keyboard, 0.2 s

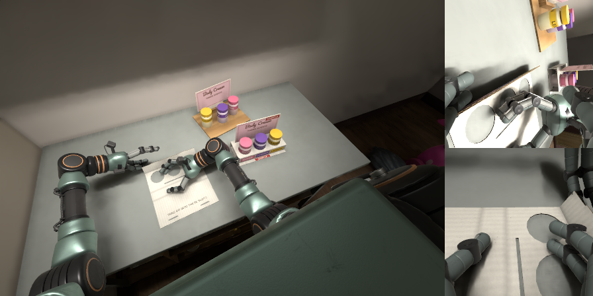R -211 665 328, -83 48 -28, -38 -11 92, 65, tips 0 -41 145, 12 42 147, -12 40 146. L -277 608 400, 71 49 50, 56 -83 2, 102, tips 0 59 145, 12 -58 146, -12 -62 146. Base. Camera 1464, 0 81 59, 100 0 0

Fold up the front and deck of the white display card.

R> z18 thumb 0 -1 -1 middle 0 1 0 L> d3 r4 s6 x17 middle 0 2 0
